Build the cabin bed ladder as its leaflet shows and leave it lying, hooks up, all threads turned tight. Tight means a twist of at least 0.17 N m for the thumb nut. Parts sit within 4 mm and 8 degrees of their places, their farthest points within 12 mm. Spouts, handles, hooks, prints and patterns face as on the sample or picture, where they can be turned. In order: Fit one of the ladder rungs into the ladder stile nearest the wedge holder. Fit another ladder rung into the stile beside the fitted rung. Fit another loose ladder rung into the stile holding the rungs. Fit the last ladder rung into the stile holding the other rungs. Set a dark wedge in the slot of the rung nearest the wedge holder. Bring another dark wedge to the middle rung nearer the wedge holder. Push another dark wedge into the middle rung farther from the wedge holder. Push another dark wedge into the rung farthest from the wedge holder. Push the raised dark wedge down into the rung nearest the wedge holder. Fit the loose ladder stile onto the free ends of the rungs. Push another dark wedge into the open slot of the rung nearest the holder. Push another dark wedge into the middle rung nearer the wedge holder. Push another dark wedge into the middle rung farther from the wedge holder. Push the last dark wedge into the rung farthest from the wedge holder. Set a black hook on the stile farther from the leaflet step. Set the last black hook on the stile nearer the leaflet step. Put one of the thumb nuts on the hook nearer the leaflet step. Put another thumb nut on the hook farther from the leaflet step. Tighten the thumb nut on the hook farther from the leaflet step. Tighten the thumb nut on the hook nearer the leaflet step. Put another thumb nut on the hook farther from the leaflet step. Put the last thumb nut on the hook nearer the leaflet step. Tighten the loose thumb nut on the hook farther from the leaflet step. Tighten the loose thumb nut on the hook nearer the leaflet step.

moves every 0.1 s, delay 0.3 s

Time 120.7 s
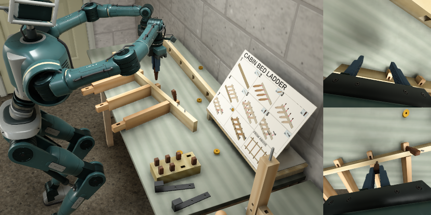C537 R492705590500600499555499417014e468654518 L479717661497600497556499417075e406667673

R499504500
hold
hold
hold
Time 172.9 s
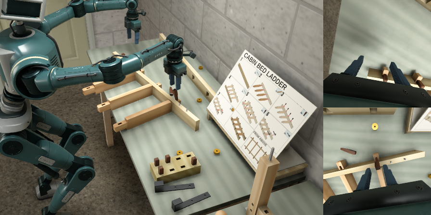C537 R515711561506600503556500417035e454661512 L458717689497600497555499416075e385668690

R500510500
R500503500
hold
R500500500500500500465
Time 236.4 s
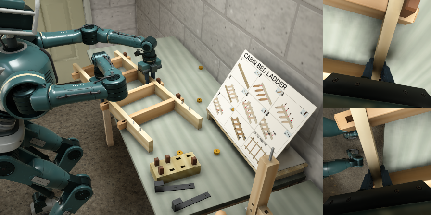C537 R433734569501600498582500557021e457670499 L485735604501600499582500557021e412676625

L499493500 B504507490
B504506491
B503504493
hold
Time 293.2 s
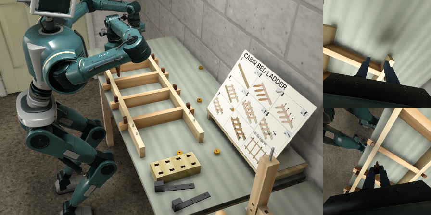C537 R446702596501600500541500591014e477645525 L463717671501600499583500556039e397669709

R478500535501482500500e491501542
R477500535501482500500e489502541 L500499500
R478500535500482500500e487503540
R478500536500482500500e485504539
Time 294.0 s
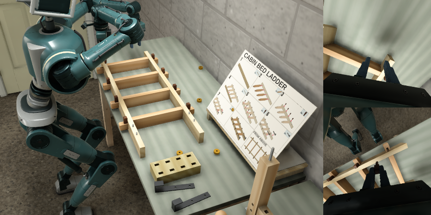C537 R426702627500600499486501599014e469644564 L463717671501600499583500556039e397669709

R494521508500495500500e497510510
R499513502
R500504500
hold
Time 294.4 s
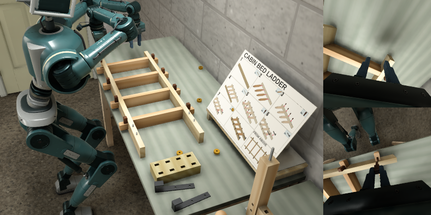C537 R419709638501600499467501594014e462649577 L462717671501600499583500556039e397668709

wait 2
R499505499
R499510499501500501500
R499511499
R500510499
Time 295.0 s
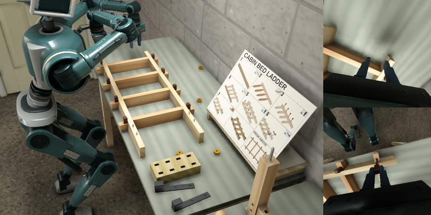C537 R419711638501600500467500594014e462651578 L462717671501600499583500556039e397668709

R500511500
R500511500
R500511500
R500514500
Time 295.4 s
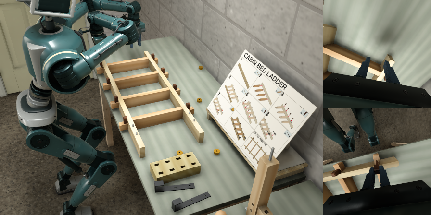C537 R418715638500600501467499594014e463653578 L462717671501600499583500556039e397668709

R500513500
hold
R500512499
hold
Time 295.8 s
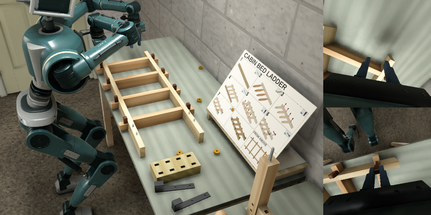C537 R418718638500600501467499594014e464654579 L462716671501600499583500556039e397668709

hold
R500506500
R501501500500500500512
R501500500
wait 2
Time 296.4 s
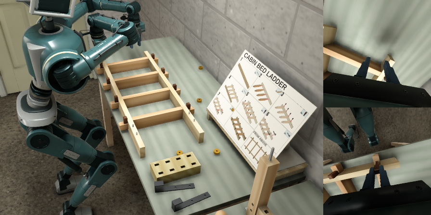C537 R418718638500600501467499594014e464654579 L462717671501600499583500556039e397669709

hold
hold
R500491500499500500500
R499484500499500500474e497490499
R499488500
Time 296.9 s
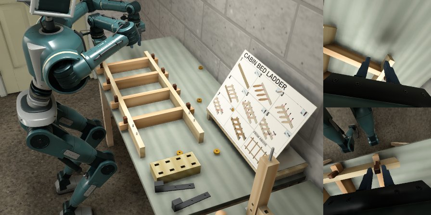C537 R418718638500600501467499594026e464654578 L462716671501600499583500556039e397668709

hold
hold
hold
hold
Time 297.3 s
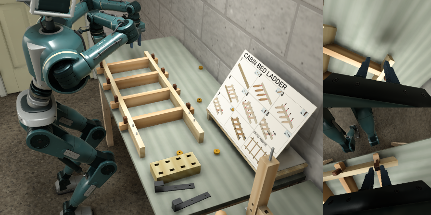C537 R418713638500600501467499594014e463651578 L462716671501600499583500556039e397668709

hold
hold
R500505500
R500511500
R500513500
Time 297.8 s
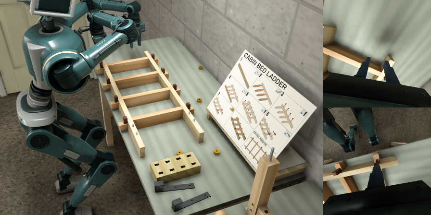C537 R418713638500600501467499594000e463651578 L462717671501600499583500556039e397668709

R501517499
R501522499
R501526499
R501529499
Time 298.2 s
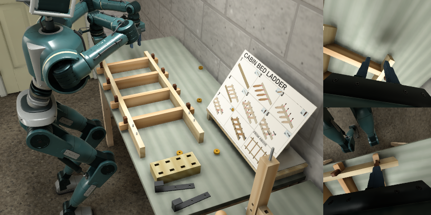C537 R418715638500600501467499594000e463653578 L462716671501600499583500556039e397668709

R500529499
R500529499
R500528498
hold
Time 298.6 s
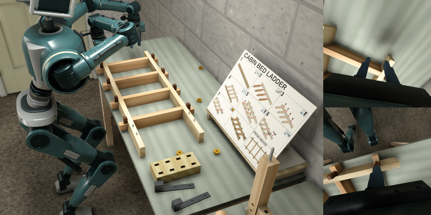C537 R419719638500600502467499594000e464654579 L462717671501600499583500556039e397668709

R500518499
hold
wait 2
R501507499e499498500
R501497499499500500531e499495499
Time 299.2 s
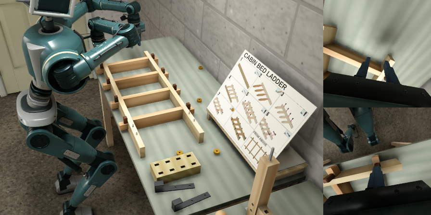C537 R418723638500600502467499594000e464657579 L462716671501600499583500556039e397668709

R500488499499500500500e499495499
R500481500e499490497
R500487500e499493498
R500496500
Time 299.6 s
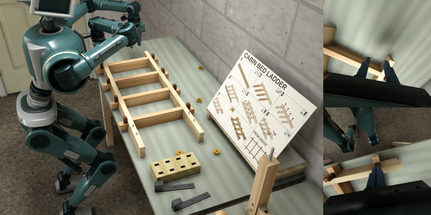C537 R419722638500600500467500594006e463655579 L462717671501600499583500556039e397669709

hold
hold
hold
hold
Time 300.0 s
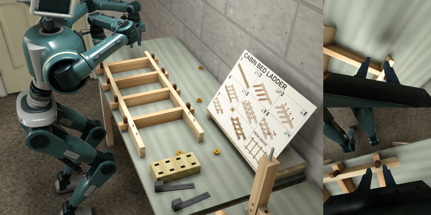C537 R419717638500600500467500594031e463653578 L462716671501600499583500556039e397669709

R505499490500505500500
R512497478500511500500
R519498467500517500500
R523499459500521500500e521491460
R524500454500523500500e520490454
R524500453499524500500e517492452
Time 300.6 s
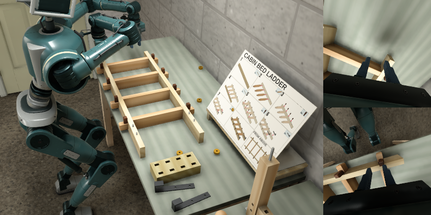C537 R421716633500600500475500597031e466652574 L462717671501600499583500556039e397669709

R524500453499524500500e514494449
R525500454499523500500e511496446
R524500454499523500500e508498444
R524500454499524500500e503499443
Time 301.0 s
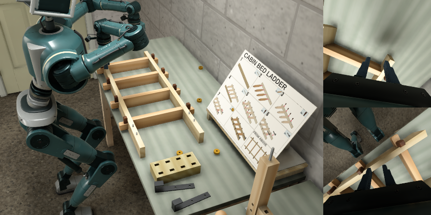C537 R432716614500600500509500600031e475648554 L462717671501600499583500556039e397669709

R524500454500524500500e498502440
R524500453500523500500e493505438
R523500452499523500500e488508438
R523500453499524500500e483511439
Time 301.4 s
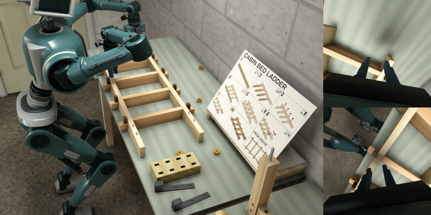C537 R442716593500600500544500590031e478647529 L463716671501600499583500556039e397669709

R522500453499524500500e477513440
R522500452499523499500
R521500451499523499500
R521500451499524500500
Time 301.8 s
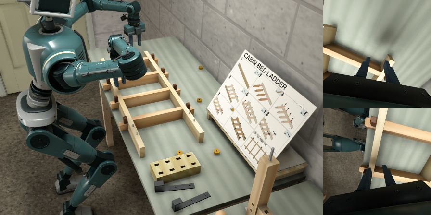C537 R453716572500600501574500568031e473651501 L462717671501600499583500556039e397669709

R520500451499524500500
R520500451499524500500
R520500450499523500500
R519499450499523499500
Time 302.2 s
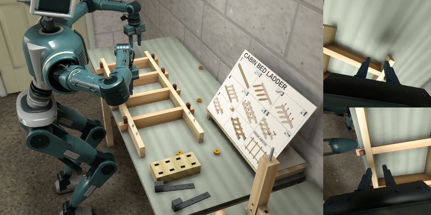C537 R462716551500600501593500537031e459661476 L462717671501600499583500556039e397669709

R518499450499524499500
R518499449499524500500
R517500449499523500500e469520490
R516500449499523500500e473520493
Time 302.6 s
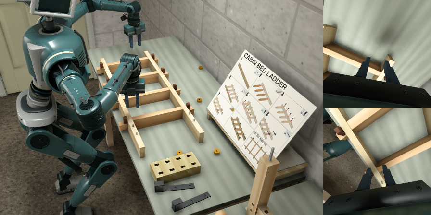C537 R470716529500600501600500501031e440673461 L463717671501600499583500556039e397669709

R516499448499524500500
R515499448499524500500
R514500448499524500500e481498496
R514499448499524499500e483491496
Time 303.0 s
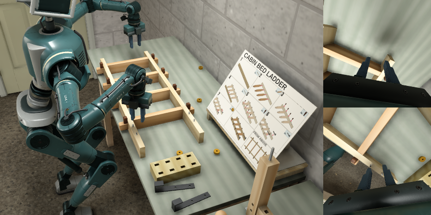C537 R476716507500600501594500466031e425683456 L462717671501600499583500556039e397669709

R514499448499523499500e491491498
R515499448499523500500e496497499
R514499448499523500500e501499500
R514500448499524500500
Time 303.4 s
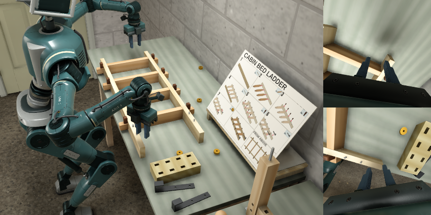C537 R482716484500600501575501434031e417683454 L462717671501600499583500556039e397668709

R514500449499524500500
R514501450499523499500
R512511456499520499500
R510522465499516500500
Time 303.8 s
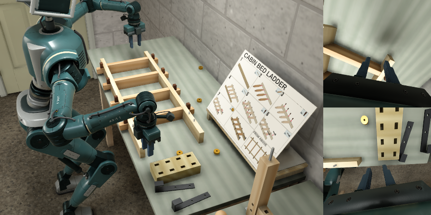C537 R488716461500600501546501411031e416682454 L462717671501600499583500556039e397669709

R507525479499509500500
R504522492
R502512499
hold
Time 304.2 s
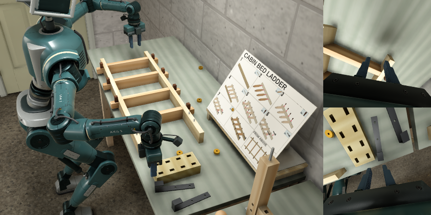C537 R492722443500600501517501401031e420680455 L462717671501600499583500556039e397669709

R500500500500500500500
hold
hold
R500510501e500504500
